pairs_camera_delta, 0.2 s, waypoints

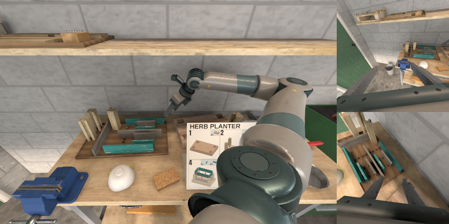R 14 -4 734, -39 52 76, 64 -44 63, 68. L -427 164 -68, -35 2 94, 92 -21 34, 128. Base. Head -49 35. Camera 1492, 0 -82 -57

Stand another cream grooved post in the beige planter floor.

R: position x=-112 y=-6 z=+10 rotation rx=-0.7 ry=-10.6 rz=-8.8 | L: position x=+0 y=+0 z=+0 rotation rx=+0.1 ry=+0.2 rz=-0.3 | base forward=+0 left=+0 turn_left=+0.1 | head pan=+0.1 tilt=+0.0
